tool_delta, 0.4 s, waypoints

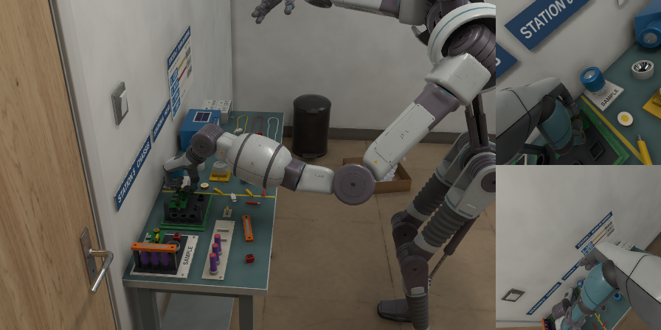R 71 434 1590, -53 51 -67, -62 30 72, 119, tips 21 -14 152, 30 130 154, 6 130 155. L -226 971 1417, 0 100 -2, 93 0 -36, 2, tips 24 -41 132, 27 -73 135, 9 -54 87. Base. Camera 1807, 0 52 85, 100 1 0

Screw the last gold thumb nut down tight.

R500501500 L501498502501501581499t501494498i501507497m500500496 B500500500
